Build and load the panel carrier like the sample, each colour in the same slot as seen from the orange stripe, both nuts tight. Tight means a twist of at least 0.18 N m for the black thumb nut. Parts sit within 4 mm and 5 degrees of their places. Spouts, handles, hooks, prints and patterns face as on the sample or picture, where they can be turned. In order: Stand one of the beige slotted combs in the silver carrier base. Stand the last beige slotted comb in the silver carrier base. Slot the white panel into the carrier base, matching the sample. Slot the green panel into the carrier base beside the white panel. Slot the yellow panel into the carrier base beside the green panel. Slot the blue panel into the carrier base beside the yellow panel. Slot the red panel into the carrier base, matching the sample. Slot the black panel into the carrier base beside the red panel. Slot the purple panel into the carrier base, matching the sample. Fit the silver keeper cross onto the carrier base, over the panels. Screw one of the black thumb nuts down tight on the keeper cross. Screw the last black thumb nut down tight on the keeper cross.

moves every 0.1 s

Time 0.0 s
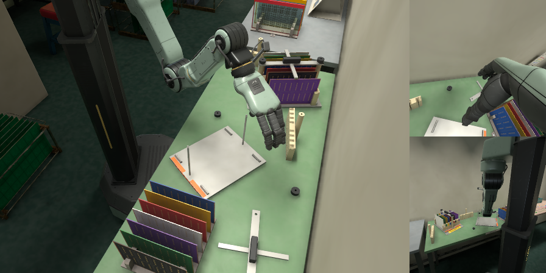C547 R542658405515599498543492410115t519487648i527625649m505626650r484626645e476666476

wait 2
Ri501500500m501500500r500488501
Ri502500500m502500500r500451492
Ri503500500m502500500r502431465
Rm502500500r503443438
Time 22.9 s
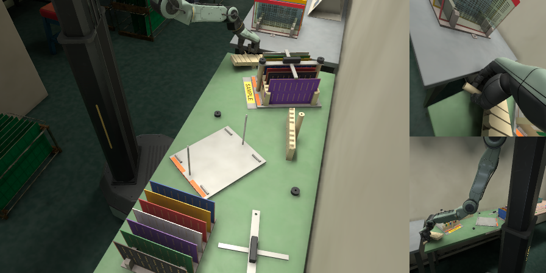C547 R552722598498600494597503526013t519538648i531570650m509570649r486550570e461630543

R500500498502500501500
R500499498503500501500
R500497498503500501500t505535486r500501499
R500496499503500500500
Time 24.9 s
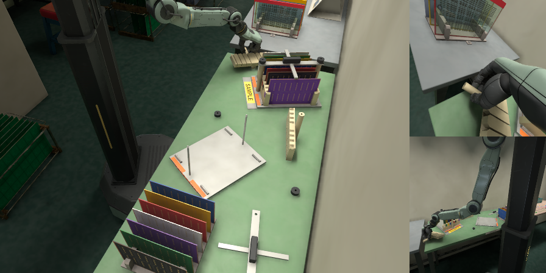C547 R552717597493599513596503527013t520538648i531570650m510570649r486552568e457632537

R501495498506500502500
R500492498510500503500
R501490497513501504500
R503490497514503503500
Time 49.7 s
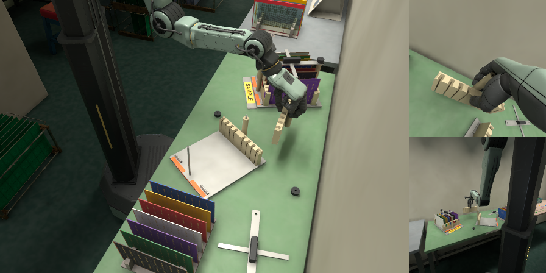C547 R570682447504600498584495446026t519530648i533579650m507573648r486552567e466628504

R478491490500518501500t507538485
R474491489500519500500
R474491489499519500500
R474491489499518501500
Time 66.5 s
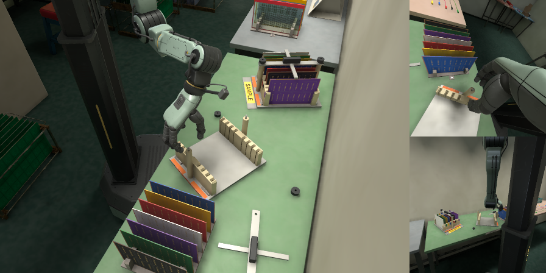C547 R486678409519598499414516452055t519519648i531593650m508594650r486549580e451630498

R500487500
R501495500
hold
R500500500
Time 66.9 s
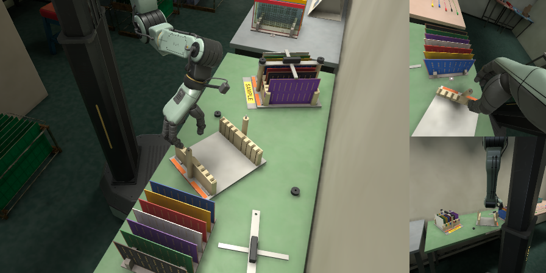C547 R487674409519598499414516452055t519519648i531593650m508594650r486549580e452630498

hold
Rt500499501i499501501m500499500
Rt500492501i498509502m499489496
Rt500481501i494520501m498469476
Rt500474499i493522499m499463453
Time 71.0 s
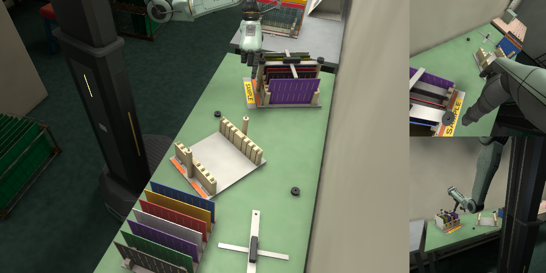C547 R547674506512598514483516403082t520487648i520623649m508553590r486549580e456630535

B473500483
B465501479
B458501475
B453501473
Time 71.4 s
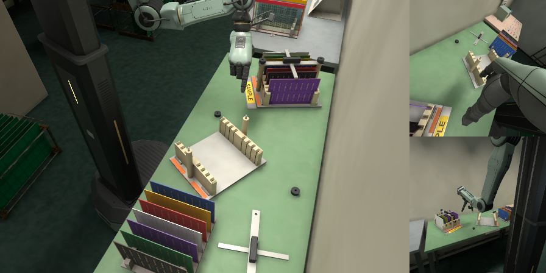C547 R535674484513598513477516404082t520487648i520623649m508553590r486549580e448630521

B448502470
R499499499 B444502466
B441502467
B440502466
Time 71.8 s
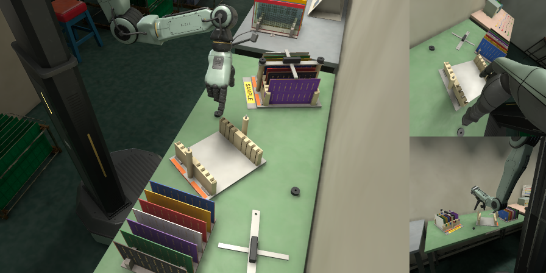C547 R514674451515598512467516407082t520487648i520623649m508553590r486549580e432630498

B440502465
B441502466
B444502468
B448502470
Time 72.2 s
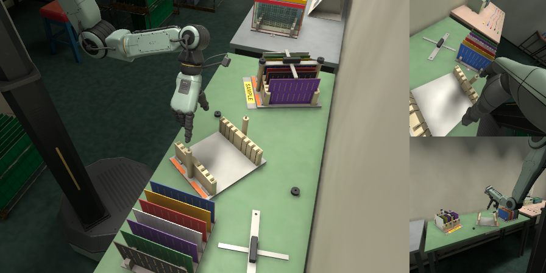C547 R489674421516598510457516411082t520487648i520623649m508553590r486549580e413630476

B453501473
B459501477
B466501480
B474501485
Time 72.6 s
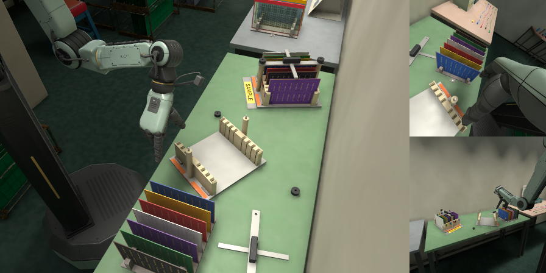C547 R471674402517598509451517415082t520487648i520623649m508553590r486549580e397630462

R502501502 B482501491
B491500495
hold
hold
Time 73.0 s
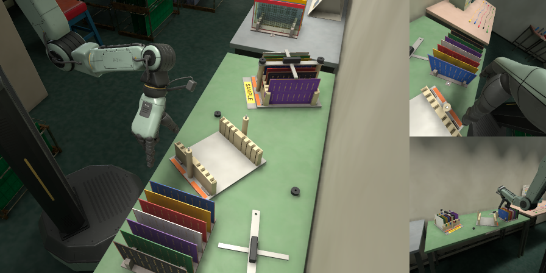C547 R467674399517598509450516415082t520487648i520623649m508553590r486549580e393630458

R501500501
hold
hold
R499493497 B500500500
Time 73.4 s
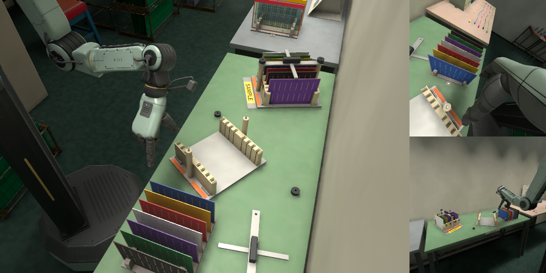C547 R467674399517598509450516415082t520487648i520623649m508553590r486549580e393630458

R501487493
R503490480496501499500
R503497466493502498500t500506501i500498500
R502502457492503498500t500509501i500495501
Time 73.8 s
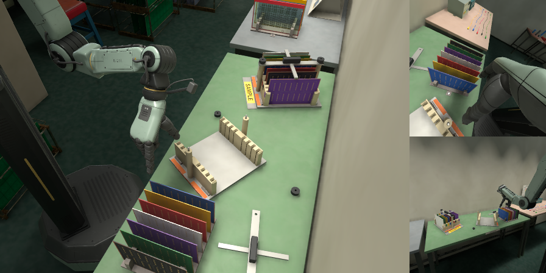C547 R469671388519598502448512415076t520491648i520619650m508553590r486549580e395629455

R502504452491503497500t500511501i500493501
R503505450490503497500t499510500i499494499
R503506451490503497500t499510500i499497498
R504506451490503497500t500510500i500498498
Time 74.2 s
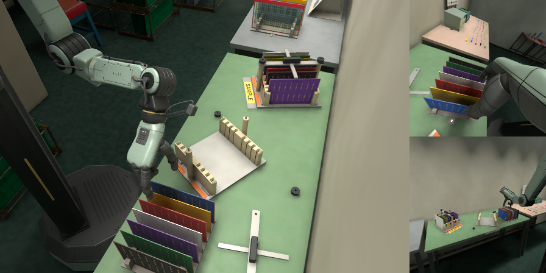C547 R470673365522597488445503417057t519505649i519610650m508553590r486549580e399626449

R503508452490503497500t500511500i500496499
R502514459491502497500t500511500i500493500
R502520468493502498500t500510500i500490500
R501521482496501499500t500509500i500490500
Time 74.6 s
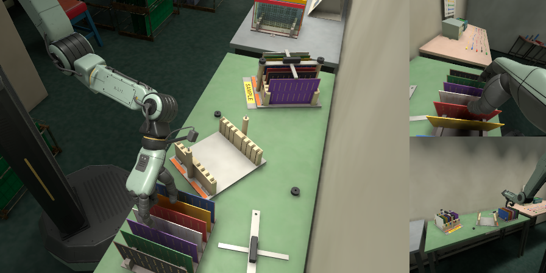C547 R472680348525594478442496418039t519518649i520600650m508553590r486549580e404623442

R500518494t500509500i500489500
R500510500t500508500i500490500
Rt500509500i500489500
R500500500t500509500i500489500
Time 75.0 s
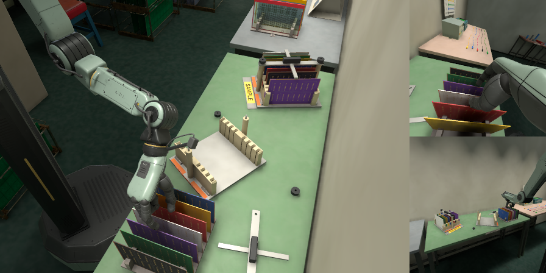C547 R472684348525594477442495418022t519529649i520587650m508552590r486549580e404622441

Rt501510500i501489500
Rt500510500i501489500
Rt500504500i500494500
Rt500503500i501494500
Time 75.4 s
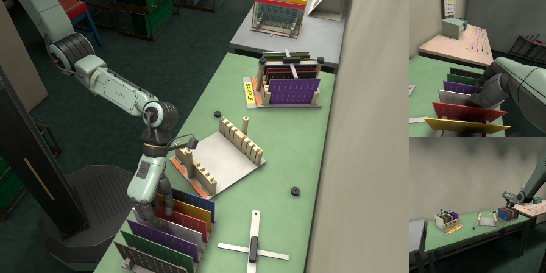C547 R472684347525594477442495418007t519538649i521576650m508552590r486549580e404622441

Rt501503499i501496499m500500499r500500499
R500501501t500501500i500499500m501500500r500499500
R501502500t500504499i500496499m501500500r500499500
R501503500t501511497i502489497m500500497r500500497
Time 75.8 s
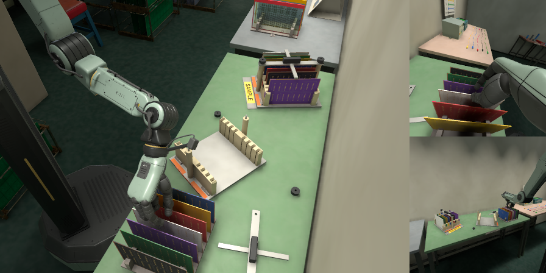C547 R472685348525594477442495418001t520542648i521571649m509553589r486548579e404622441

R500502500499500500500t500499500i500500501m499500500r500501500
R500502501i499504501
R500502501t499494502m500500502r500500502
R500502500
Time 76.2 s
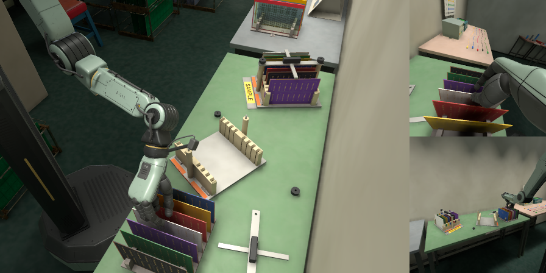C547 R472686348525594476442494419003t519540649i521571650m508553590r486549580e405622441

R500502500
R500504500
R500507500t500503500
R500510500t500503499
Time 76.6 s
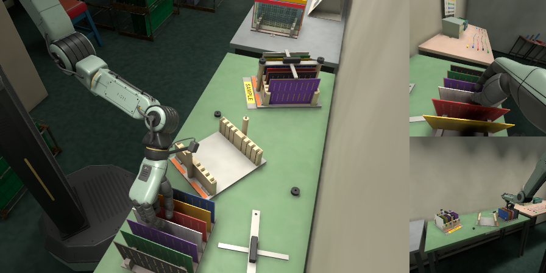C547 R472688348525594476442494418002t519541649i521572650m508553590r487548580e405621440

R500511501t501510497i501493498m500500498r500500498
R500508501t500501500i500499501m499500500r501500500
Rt500503499i500498499m500500499r500500499
Rt501510497i502491497m500500497r500500497
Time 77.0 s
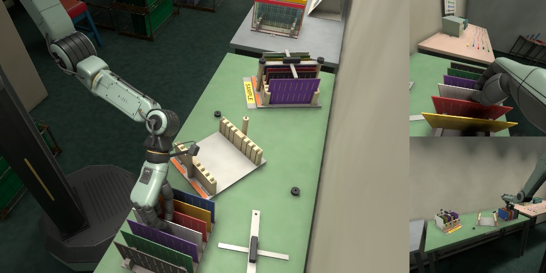C547 R472691348525594476442494418000t520546648i522568649m508553589r487548579e406621440

Rt500498501i500501501m500500501r500500501
Rt500495501r500500502
Rt501508498i501495498m500500501r500500501
Rt503527490i504475489m500500496r500500497
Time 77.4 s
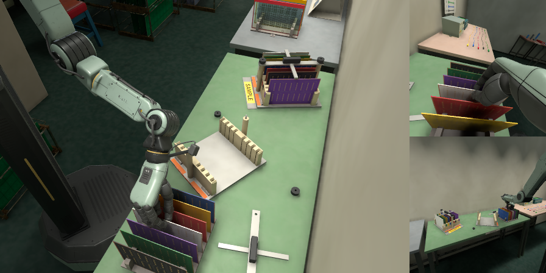C547 R472691348525594476442494418000t520548648i523564648m508553589r487548579e406621440

Rt505538481i507465480
Ri504469482m500500496r500500496
Ri503469482m500500496r500500497
Rr500500497
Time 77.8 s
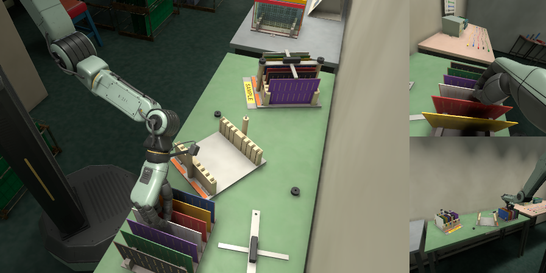C547 R472691348525594476442494419000t519550647i523563648m508553583r487548574e406621440

Rm501500496r500500497
Rm501500496r500501497
Rt507534482r500501497
Rm500500497r500501497
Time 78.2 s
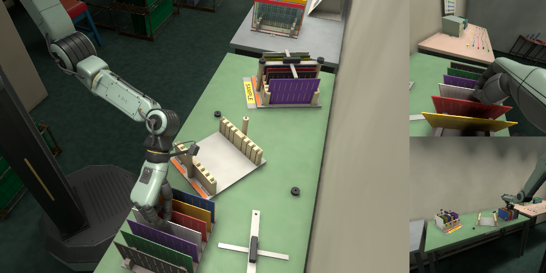C547 R472691348525594476442494419000t518550647i523563648m509553579r487549570e406621440

R500493499
R500484500m500501498r499501498
R500470500
R500458500
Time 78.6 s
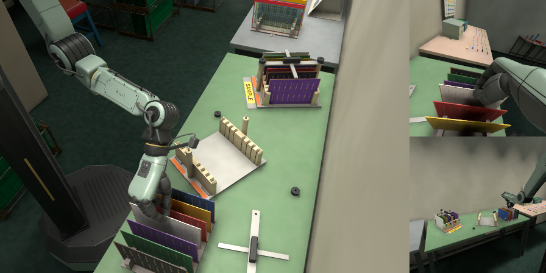C547 R472681348525594476442494419000t518550647i523563648m509554576r486550568e404622441

R500449500t508534482r500501499
R500446501
R500446502
R501447504
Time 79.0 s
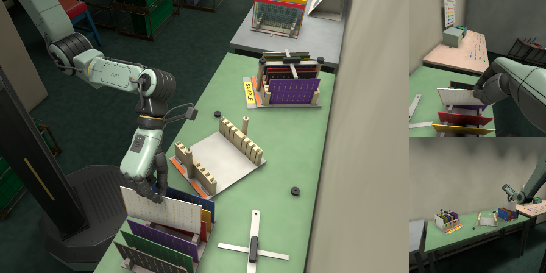C547 R472658349525594476442494419000t518550647i523563648m509554576r486551567e404622441

R504455514500497500500
R507466527500492500500
R509481539500487500500
R511492547500485500500
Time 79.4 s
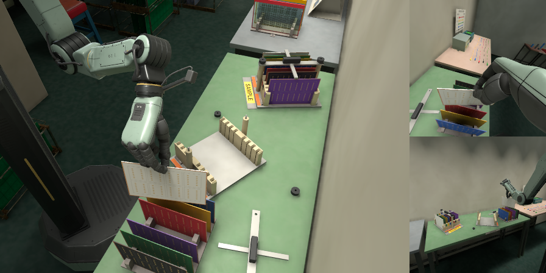C547 R475646362528594479454494411000t518550647i523563648m509554576r486551567e403624446

R512498551500484500500
R513500552500484500500
R513500552500484500500
R512500552501484500500
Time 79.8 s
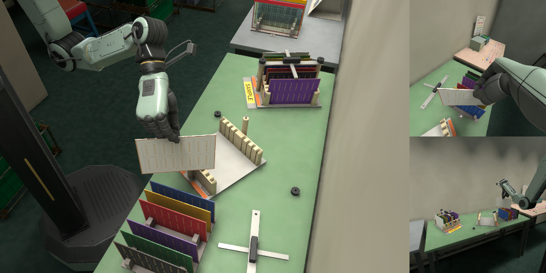C547 R481645385532594486477494403000t518550647i523563648m509554576r486551567e395629456

R512500552501483500500
R513500552500483500500t510534482
R513500552500484500500
R513500552501484500500
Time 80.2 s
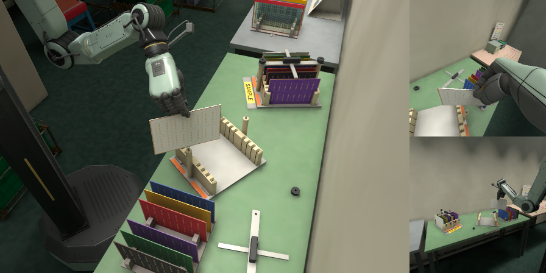C547 R486645409534594494501493400000t518550647i523563648m509554576r486551567e388632464

R513500552501483500500
R513501551501483500500
R511503543501482500500
R509506535501482500500
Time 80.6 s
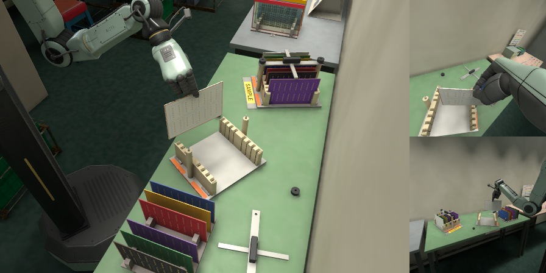C547 R491646430534594503527494404000t518550647i523563648m509554576r486551567e384633468

R508514532501486500500
R508523533501491499500
R507533527
R505540519
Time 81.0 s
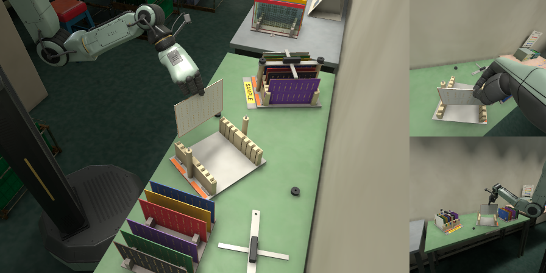C547 R494659442533594508538494408000t518550647i523563648m509554576r486551567e379634470

R502535511
R500525504
R500513500
R500504499t511534482
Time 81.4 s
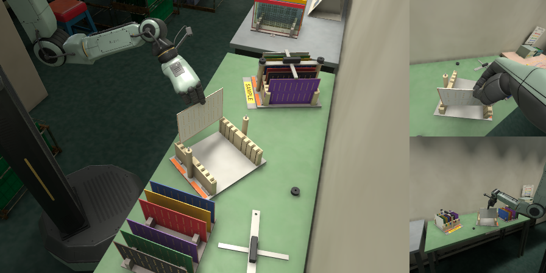C547 R495668444534594508538494408000t518550647i523563648m509554576r486551567e376635471

hold
hold
R499500503500502500500
R499501505500504500500
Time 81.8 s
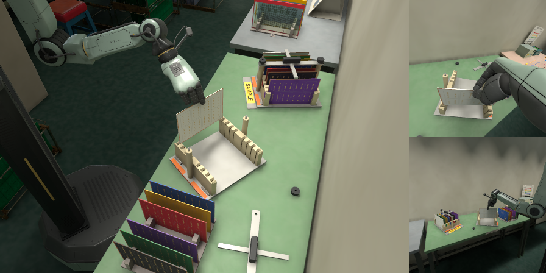C547 R494669445534594507536494407000t519550647i523563648m509554576r486551567e376635471

R499501505500505500500
R499502506500505500500
R499506505500504500500
R500510503
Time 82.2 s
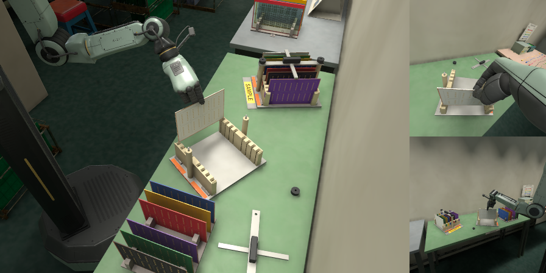C547 R494671447534594505530494405000t519550647i523563648m509554576r486551567e377635472

R500511501500501501500
R499510500
R499506500
hold
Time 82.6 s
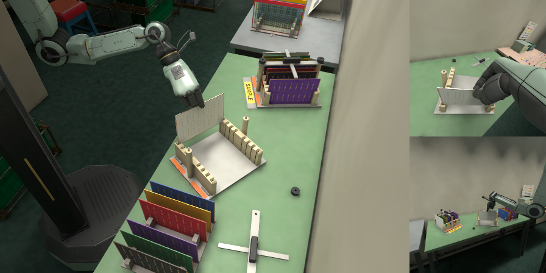C547 R494674447534594505529495404000t519550647i523563648m509554576r486551567e377635472

hold
R501504497502500500500t512535482
R502510494504500501500
R502517494504500501500
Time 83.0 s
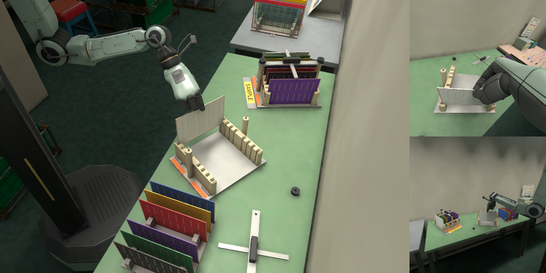C547 R495678446533594509529499404000t519550647i523563648m509554576r486551567e377634471

R501521495503501501500
R500523498
R500521500501500500500t509527487i504476488
R500516500t503509497i501492497
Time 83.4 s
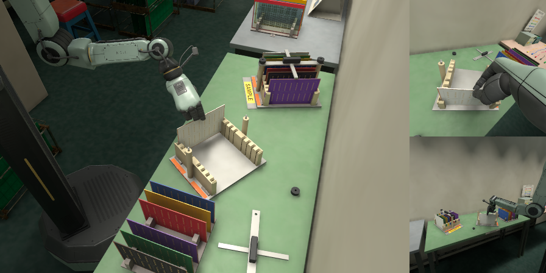C547 R495688445532594511528501404000t519550647i523564648m509554576r486551567e378634471

R499511500t500499500i500501500
R500505500
Rt501500500
Rt501500500i500500499
hold
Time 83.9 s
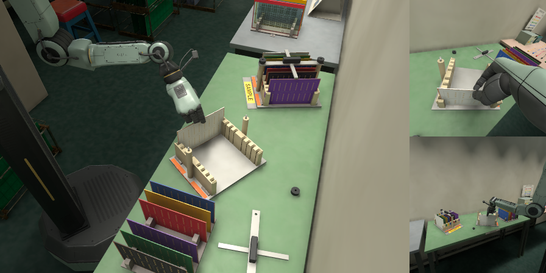C547 R495690445532594511528501404000t518547648i523566648m509554576r486551567e378634471

Rt501499499i500501500
R500498500i499502500
R500495500t501499499
R499489500i500501500
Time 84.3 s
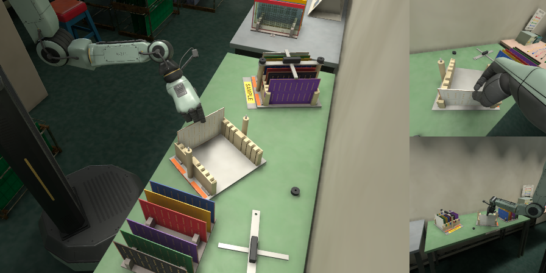C547 R495688445532594511528501404000t519546646i522568648m509554576r486551567e378634471

R499483498t500497501i500501501m500500502r500499502
R498473490t500496502i499502502r500499506
R495467481500501500500t500495502i499502502m499499508r500499506
R492475471499506500500i499502501m499499505r500499507
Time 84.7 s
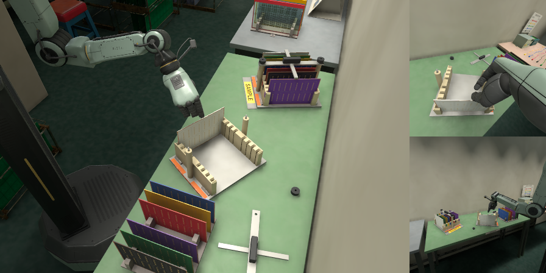C547 R493676439533594510527501404000t519542648i522570650m508553582r486550573e377634470

R490488463499511500500i500502500m500497506r500499506
R489496457499513500500m500498505r500499505
R488499452499513500500m500499504
R487500449498512501500t500499500m500501502
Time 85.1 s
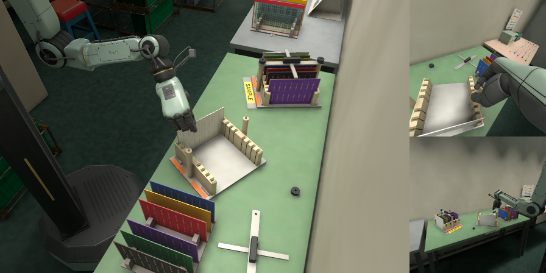C547 R488674419534594503508500400001t519541649i522572650m508551588r486549579e379634468

R486500449498512501500m500501502
R486501450498512500500m500501502r500500501
R487501450498512500500m500501501
R487500449499513500500
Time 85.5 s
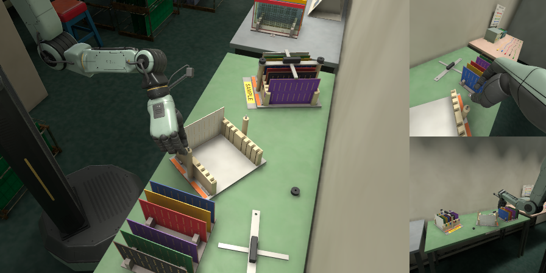C547 R482674396533594495490499401003t519540649i522572650m508552589r486549580e383633464

R487500449499513500500
R487501450498512501500
R487501449498512501500
R487500449498512500500
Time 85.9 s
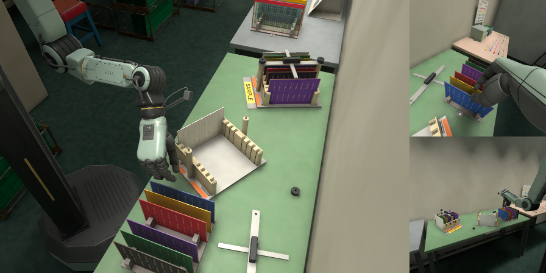C547 R476675372532594488472498404003t519540649i522572650m508552589r486549580e390631456

R487500450498512500500
R487500450498512501500
R488500450499512501500
R488500450499513500500
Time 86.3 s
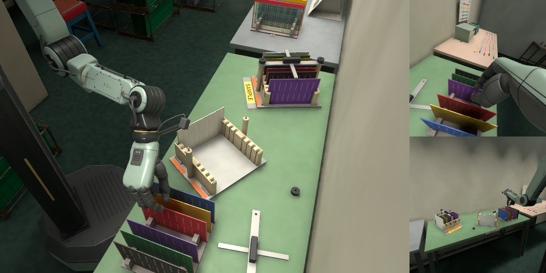C547 R470675349528594482454496411003t519540649i522572650m508552589r486549580e397626445

R488502452498513500500
R490509460498510500500
R493516470499507501500
R496519483499504501500
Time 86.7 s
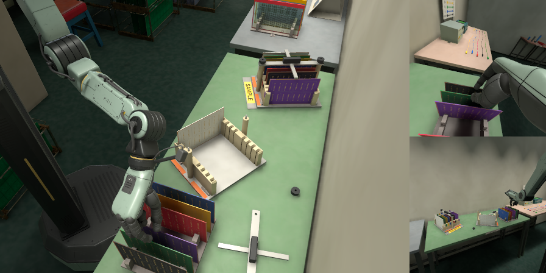C547 R466680333525594477443495418003t519540649i522572650m508552589r486549580e404619434

R499517494499501500500
R500511500
hold
hold
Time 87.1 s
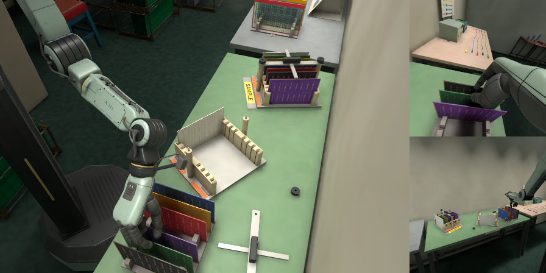C547 R466684332525594476442495418003t519540649i522572650m508552589r486549580e405618432

hold
hold
R501507500
R500514500t501502500i500499500
R500516501t501503499i500497499
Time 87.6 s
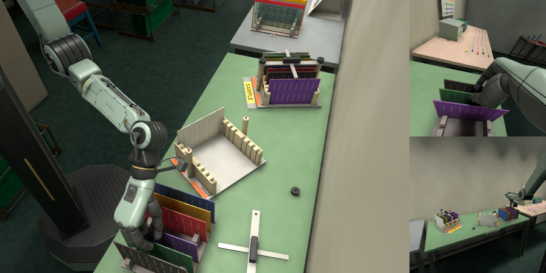C547 R466687332525594476442495418002t519541649i522572650m508552589r486549580e406617431

R500513501t501512497i501488497m500500498r500500497
R500507500t500501500i500499500m500500501r501500500
Rt501507498i501494498m500500499r500500499
R499500500t501511496i502490496m500500496r500500496
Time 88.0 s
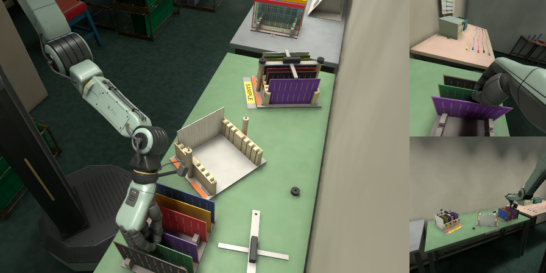C547 R466691332525594476443495418000t520546647i522566649m508552589r487549579e407617431

Rt501514495i502487495r500500496
Rt503524489i504478489m500500496r500500497
Rt504532484i506471484m500500496r500500497
Rt505532484m500500496r500500497
